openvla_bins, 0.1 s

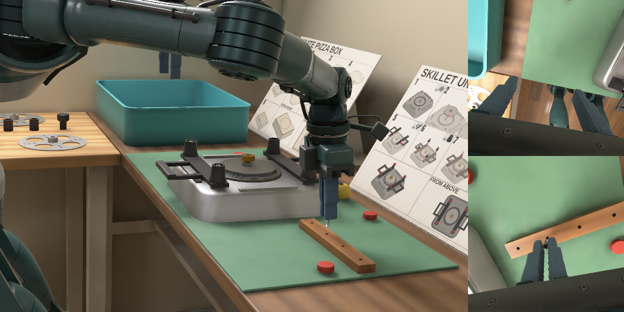R 157 90 1190, 4 96 28, 23 26 -94, 8. L -145 -191 1605, -5 97 25, 36 25 -90, 80. Base. Camera 1241, 6 -97 -25

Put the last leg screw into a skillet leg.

126 110 137 128 128 128 0 128 128 128 128 128 128 186 128 128 128
